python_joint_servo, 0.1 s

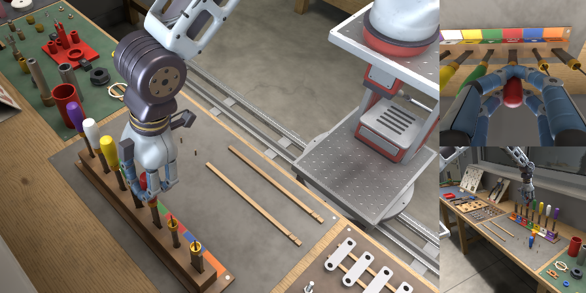R joints 6 50 80 2 40 -98, 913 -74 198, 18 0 -98, 0 100 0, 0, tips 19 -3 145, 18 6 145, -18 5 145, -18 -5 145. Torso joints 532. Camera 1086 286 786, -44 -45 -78, -72 69 0
arm.servo_j([0.112, 0.865, 1.396, 0.030, 0.705, -1.707])
arm.gripper.move(0.000)
arm.move_thumb(0.019, -0.003, 0.145)
arm.move_index(0.018, 0.006, 0.145)
arm.move_middle(-0.018, 0.005, 0.145)
arm.move_ring(-0.018, -0.005, 0.145)
torso.move(0.532)

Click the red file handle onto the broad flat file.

arm.servo_j([0.111, 0.877, 1.393, 0.031, 0.696, -1.707])
arm.move_thumb(0.019, 0.009, 0.138)
arm.move_index(0.018, -0.015, 0.134)
arm.move_middle(-0.018, -0.014, 0.134)
arm.move_ring(-0.018, 0.014, 0.134)
